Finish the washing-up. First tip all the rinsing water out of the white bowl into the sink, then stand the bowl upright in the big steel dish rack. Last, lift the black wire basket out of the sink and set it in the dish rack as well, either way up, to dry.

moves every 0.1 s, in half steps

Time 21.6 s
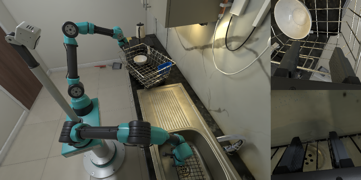C545 R549765320479598499493500600045 L464654545531595509409533475053

R500478500 L496500516500496500512
R500452500 L493500529500494500531
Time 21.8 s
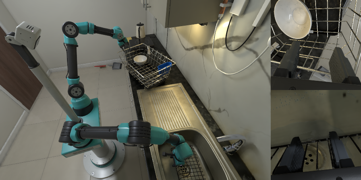C545 R548763320479598499493500600045 L464654547531595509409533473053

R498424500 L490500541500494500500
R494408499 L489500545500492500533
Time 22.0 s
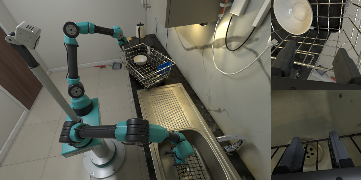C545 R548756320479598498493500600045 L463654551531595510410533471070

R494396499 L487500542500492500500
R492392498 L493500529
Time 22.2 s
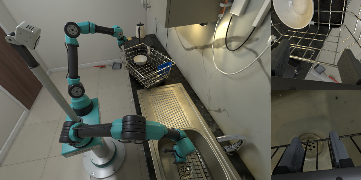C545 R548744320479598498493500600045 L461654556531595511411533469088

R490390498 L496500516500498500500
R490390499
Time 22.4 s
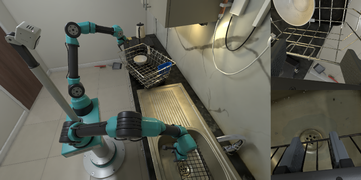C545 R546732319479598498493500600045 L461654558531595511411533468094

R490390499
R489390501500498500500
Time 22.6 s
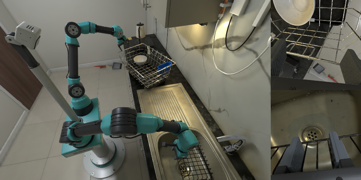C545 R545720319479598498493500600045 L461654558531595511411533468094

R488396514500494500500
R486400531500490500500
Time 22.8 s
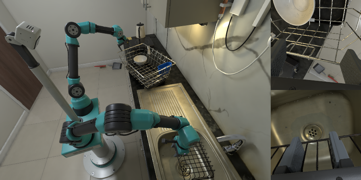C545 R544709320479598498491500600045 L461654558531595511411533468094

R482410555500482500500
R479426573500476500500
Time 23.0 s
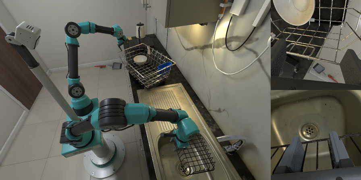C545 R542699326479598497484500599045 L461654558531595511411533468094

R477436581500474500500
R477436583500474498500
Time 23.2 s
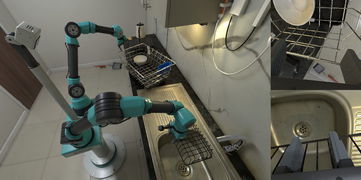C545 R539692335479598494475500597045 L461654558531595511411533468094

R476436587500474498500
R478438585500474500500
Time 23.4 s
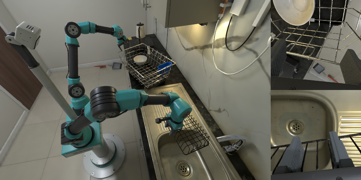C545 R536685344481598492465500594045 L461654558531595511411533468094

R478436585500472500500
R478438585500472498500
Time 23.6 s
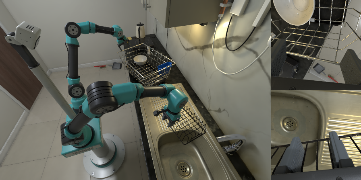C545 R534678354481598490455500589045 L461654558531595511411533468094

R478438585500474498500
R478436585502474500500
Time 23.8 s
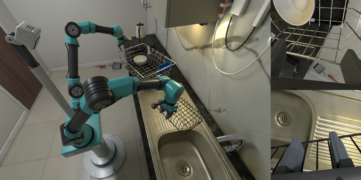C545 R531671363483598488446501584045 L461654558531595511411533468094

R478436585502472500500
R478438585500474500500
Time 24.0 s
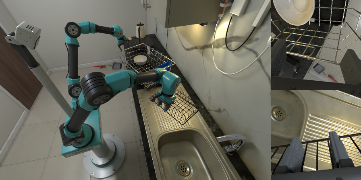C545 R528664372484598487437500578045 L461654558531595511411533468094

R478438585500474498500
R480444578500476498500
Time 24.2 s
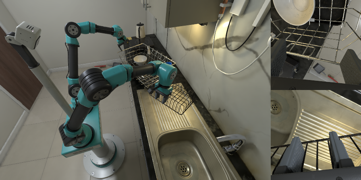C545 R525657382485598485429500571045 L461654558531595511411533468094

R485456560502480500500
R489468545502486500500
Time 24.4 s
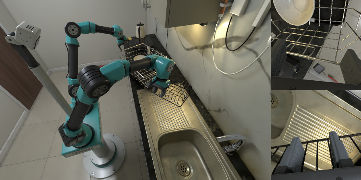C545 R523652389486598484424500565045 L461654558531595511411533468094

R494482523
hold
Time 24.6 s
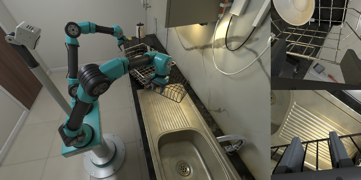C545 R523650392487598484422500563045 L460654558531595511411533468094

R500500500
hold
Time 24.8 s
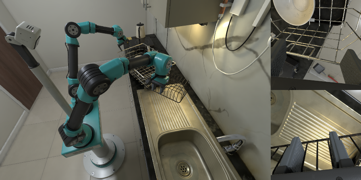C545 R522650392487598484422500563045 L461654558531595511411533468094

R501498504500498498500
R500496523501492496500
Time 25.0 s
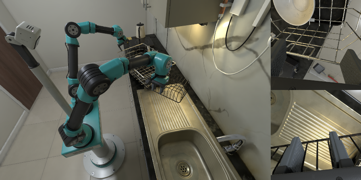C545 R523650392487598484422500562045 L461654558531595511411533468094

R500494548502484492500
R500492572502476490500
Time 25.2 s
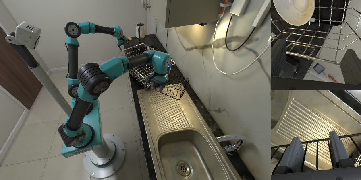C545 R522649397490598483418502558045 L461654558531595511411533468094

R498490588503470488500
R498488598503468486500
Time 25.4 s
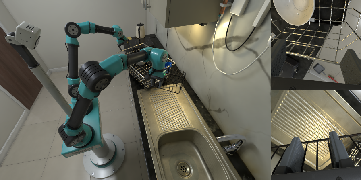C545 R522648406496599483412504548045 L461654558531595511411533468094

R499488603503466486500
R501490603503466486500
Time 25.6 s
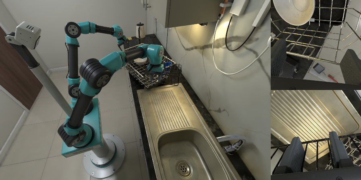C545 R522647418503599484407508536045 L461654558531595511411533468094

R501488603505466487500
R499488603505466487500
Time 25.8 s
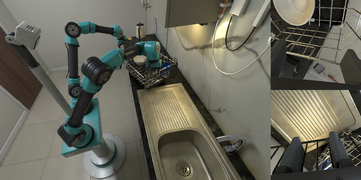C545 R521646429509599486404512524045 L461654558531595511411533468094

R499488603503466486500
R499488603503466486500
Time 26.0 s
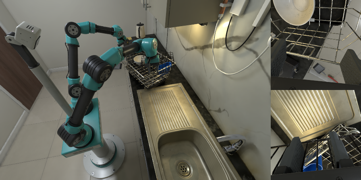C545 R521645440516598489402517511045 L461654558531595511411533468094

R498488605505466487500
R499488603505466487500
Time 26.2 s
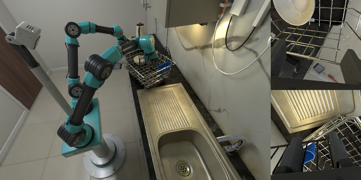C545 R520643452521597493402521498045 L461654558531595511411533468094

R498488605503466486500
R498488605503466486500
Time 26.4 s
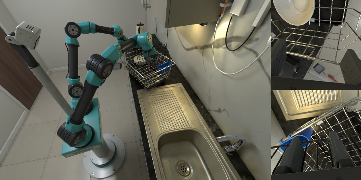C545 R520642463527596497405526486045 L461654558531595511411533468094

R498490605505466489500
R497494602505466489500
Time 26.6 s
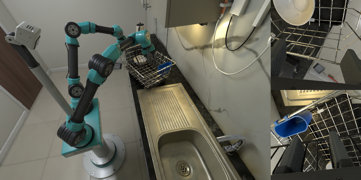C545 R519641475531595502408530474045 L461654558531595511411533468094

R497506600502468490500
R496534590497472497500
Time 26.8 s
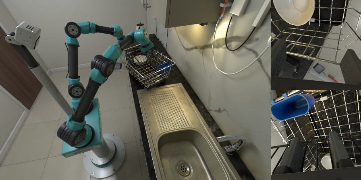C545 R519641486534594507414534462045 L460654558531595511411533468094

R497566569491478504500
R498588541487486509500
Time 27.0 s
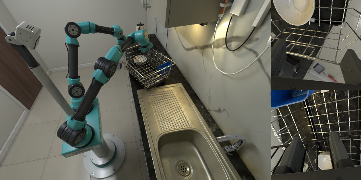C545 R518649494532594506417531454045 L461654558531595511411533468094

R498600516484494513500
R498604501483498516500
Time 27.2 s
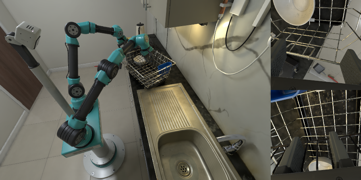C545 R518660496528596501417524449045 L461654558531595511411533468094

R496600499485500517500
R499596498486500515500
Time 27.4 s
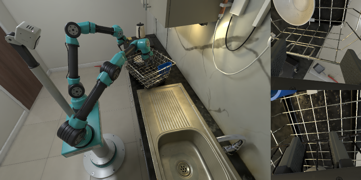C545 R517671496522597494416516448045 L461654558531595511411533468094

R499588498488500514500
R497584497489500512500
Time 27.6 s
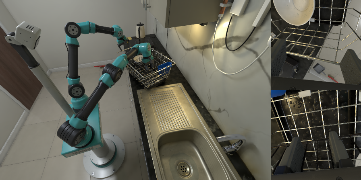C545 R517681495517598489416509447045 L461654558531595511411533468094

R499576498491500510500
R500564500494500509500
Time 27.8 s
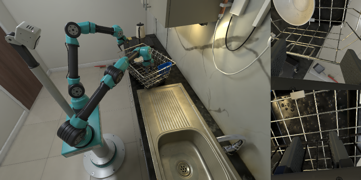C545 R517690495513598485415503447045 L461654558531595511411533468094

R500552500497500505500
R498538500
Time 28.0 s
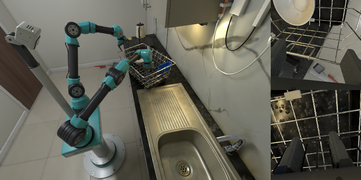C545 R517696495511598483415501447045 L461654558531595511411533468094

R500526500
R500510500
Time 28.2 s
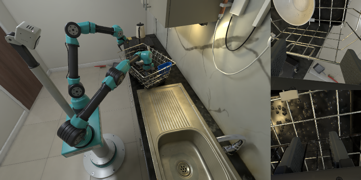C545 R517699495511598483415500447045 L461654558531595511411533468094

R500502502
hold
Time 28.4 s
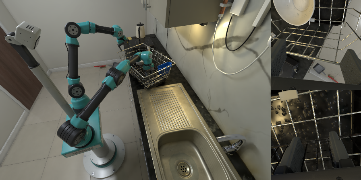C545 R517700495511598483415501447045 L461654558531595511411533468094

hold
R500500500500500500510
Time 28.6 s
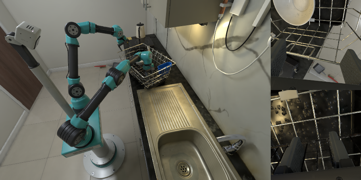C545 R517700495511598483415500447045 L461654558531595511411533468094

R500500500500500500505
hold
